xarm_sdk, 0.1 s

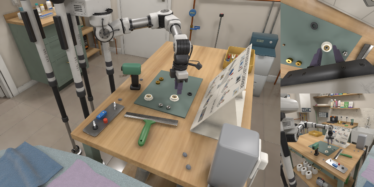R 726 -70 70, 0 0 -100, 58 -82 0, 36. Base. Camera 964 -861 628, -41 70 -58, 88 48 -3
arm.set_servo_cartesian([725.7, -69.8, 70.2, -180.0, 0.0, 35.2])
arm.set_gripper_position(277)
base.move(0.0, 0.0, 0.0)

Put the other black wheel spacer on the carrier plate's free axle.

arm.set_servo_cartesian([754.2, -30.0, 54.5, -180.0, 0.1, 40.4])
base.move(0.1, -0.1, 0.0)
